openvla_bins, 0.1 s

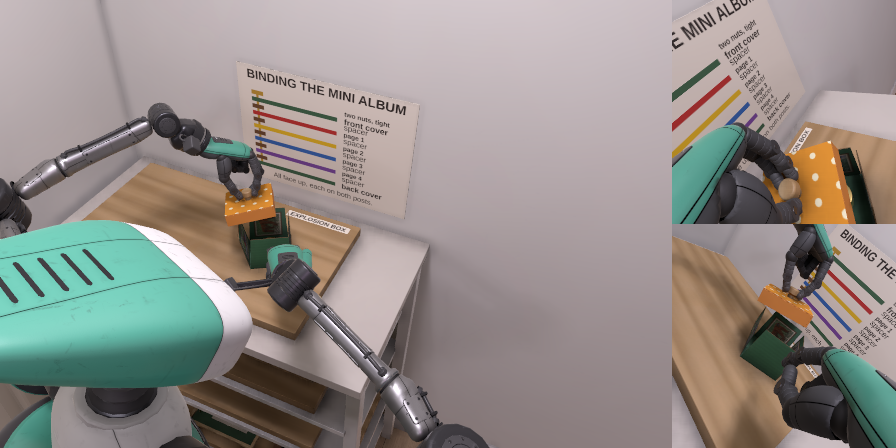R -103 115 1077, -6 56 83, -13 -83 55, 0, tips 32 78 94, 29 110 122, 6 40 64, -10 38 59, -22 38 54. L -186 -68 1198, 19 82 54, -87 39 -29, 14, tips 15 -31 124, 24 -60 125, 6 -59 125, -10 -43 56, -22 -42 51. Base. Camera 925, 2 -75 -66

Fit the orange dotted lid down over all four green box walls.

128 128 128 128 128 128 0 128 128 128 128 128 128 128 128 128 128 128 128 128 128 128 129 128 127 128 128 128 1 128 128 128 128 128 128 128 128 128 128 128 128 128 128 128 128 128 128
